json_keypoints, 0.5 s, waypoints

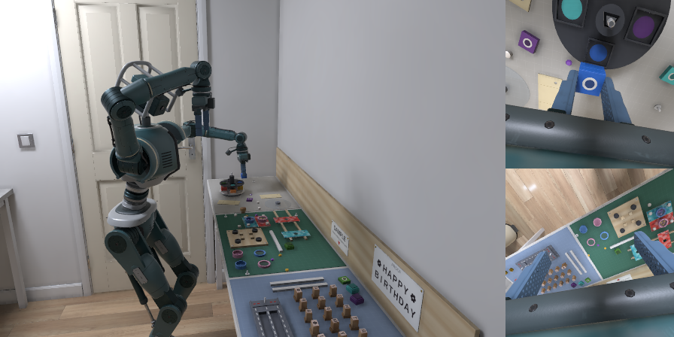R 332 -251 1313, 0 0 -100, 0 100 0, 110. L 395 511 923, 7 -6 -100, -26 96 -8, 31. Base. Camera 623 -1574 1551, -8 96 -27, 100 8 0
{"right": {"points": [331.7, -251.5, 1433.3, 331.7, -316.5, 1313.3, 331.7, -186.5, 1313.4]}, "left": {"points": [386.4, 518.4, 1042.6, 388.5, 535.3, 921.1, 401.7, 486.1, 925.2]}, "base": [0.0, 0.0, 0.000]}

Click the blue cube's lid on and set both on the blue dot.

{"right": {"points": [331.6, -251.6, 1433.3, 331.6, -316.5, 1313.3, 331.6, -186.5, 1313.4]}, "left": {"points": [390.8, 512.4, 1033.3, 388.8, 522.9, 913.4, 394.1, 503.1, 913.3]}, "base": [0.0, -0.1, 0.000]}
